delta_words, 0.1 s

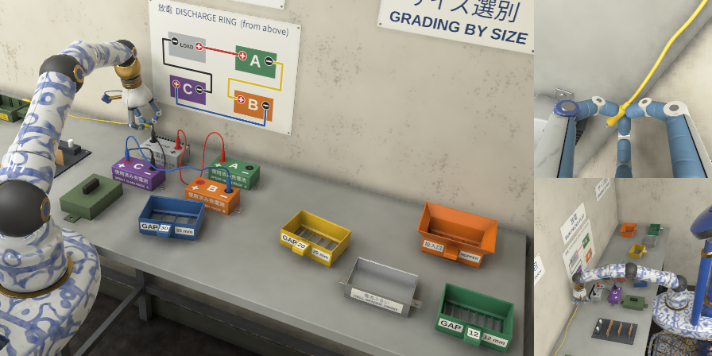R -333 799 1511, 17 98 12, 39 -17 91, 8, tips 0 -15 132, 10 7 131, -8 7 131. Base. Camera 1690, 3 54 84, 100 -6 0

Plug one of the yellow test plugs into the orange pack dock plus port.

R up 11 near 2 tipaway 1 cw 1 close 8t500512493i494490493m502490495 B500500500
